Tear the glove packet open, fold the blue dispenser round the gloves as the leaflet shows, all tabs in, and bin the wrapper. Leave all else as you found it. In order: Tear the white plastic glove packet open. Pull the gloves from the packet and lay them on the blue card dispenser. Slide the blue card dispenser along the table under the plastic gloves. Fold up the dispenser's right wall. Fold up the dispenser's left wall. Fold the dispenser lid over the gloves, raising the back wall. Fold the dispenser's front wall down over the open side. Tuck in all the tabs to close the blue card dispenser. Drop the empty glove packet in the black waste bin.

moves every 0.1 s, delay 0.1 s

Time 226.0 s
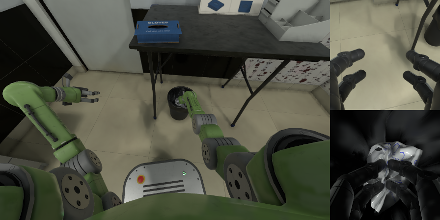C556 R538704412489585552598500521001t519493647i518510646m482508646r482491646e548619310 L400615353522573564595500468060t518538646i518462647m482462647r482538647e431605261 E493556

Rt500484499m500519500r500482500
Ri500507500r500493500
Rm500502500
hold
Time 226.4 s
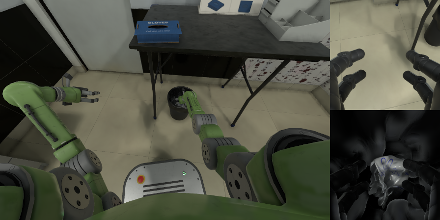C556 R538704412489585552598500521054t519465646i518535647m482535647r482465646e548619310 L400615353522573564595500468060t518538646i518462647m482462647r482538647e431605261 E493556

hold
hold
hold
hold
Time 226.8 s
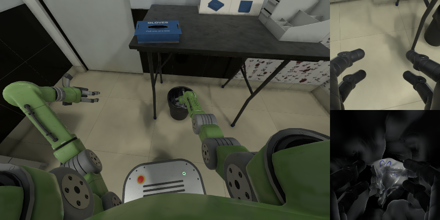C556 R538704412489585552598500521054t519465646i518535647m482536647r482465647e548619310 L400615353522573564595500468060t518538646i518462647m482462647r482538647e431605261 E493556

hold
hold
hold
hold
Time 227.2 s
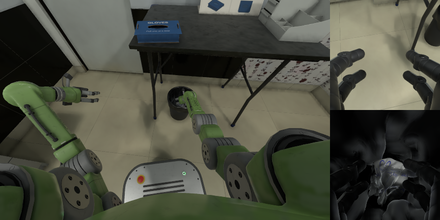C556 R538704412489585552598500521054t519465646i518535647m482536647r482465647e548619310 L400615353522573564595500468060t518538646i518462647m482462647r482538647e431605261 E493556

hold
R500497500
R500485499
R500472498501500500500
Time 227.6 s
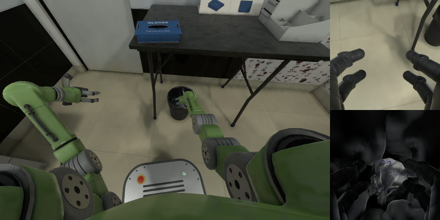C556 R538704413489585552598500521054t519465646i518535647m482536647r482465647e548618310 L400615353522573564595500468060t518538646i518462647m482462647r482538647e431605261 E493556

R500467497502500501500
R500466498502500501500
R501466498502500500500
R501466498502500500500
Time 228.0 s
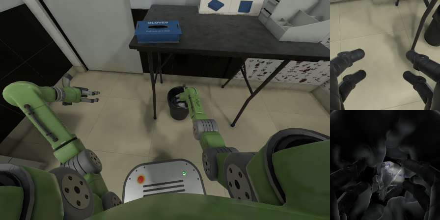C556 R538690412488583554598500521055t519465646i518535647m482536647r482465647e548620303 L400615353522573564595500468060t518538646i518462647m482462647r482538647e431605261 E493556

R500467498502500501500
R500466498
R501466497501500500500
R502465496502500500500
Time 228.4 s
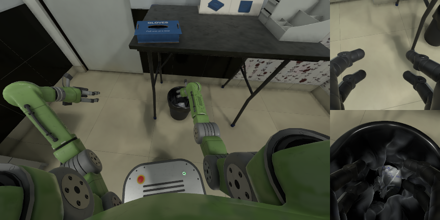C556 R539676411488581557598500521055t519465646i518535647m482536647r482465647e548619298 L400615353522573564595500468060t518538646i518462647m482462647r482538647e431605261 E493556

R502464490502500501500
R503463483502500501500
R506465474502500501500
R508469467502500501500
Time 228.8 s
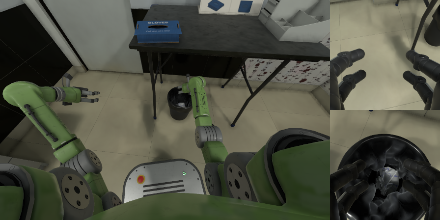C556 R540660406487579559598500521055t519465646i518535647m482536647r482465647e549618292 L400615353522573564595500468060t518538646i518462647m482462647r482538647e431605261 E493556

R509471462502500500500
R509472459502500500500
R509474458502500501500
R508476462502500501500
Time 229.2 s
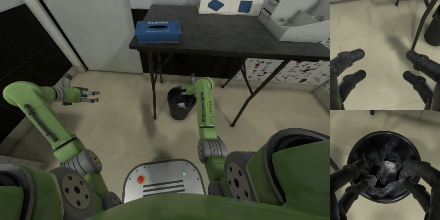C556 R543646390487577563598499521055t519465646i518535647m482536647r482465647e550620277 L400615353522573564595500468060t518538646i518462647m482462647r482538647e431605261 E493556

R505485477
R502495492
hold
hold
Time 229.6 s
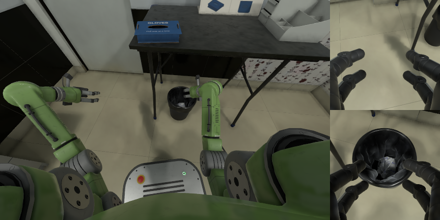C556 R545639380487575564598500521055t519465646i518535647m482536647r482465647e550620268 L400615353522573564595500468060t518538646i518462647m482462647r482538647e431605261 E493556

hold
hold
hold
hold
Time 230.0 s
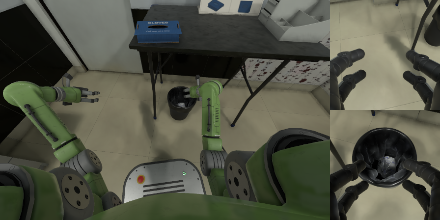C556 R545640380486576564598500521055t519465646i518535647m482536647r482465647e550619268 L400615353522573564595500468060t518538646i518462647m482462647r482538647e431605261 E493556

hold
hold
hold
hold
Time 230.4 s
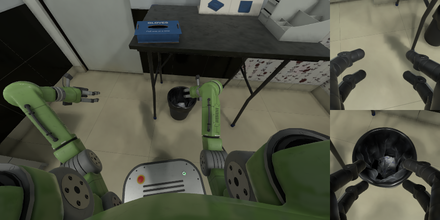C556 R545640380486576564598500521055t519465646i518535647m482536647r482465647e550619268 L400615353522573564595500468060t518538646i518462647m482462647r482538647e431605261 E493556

done
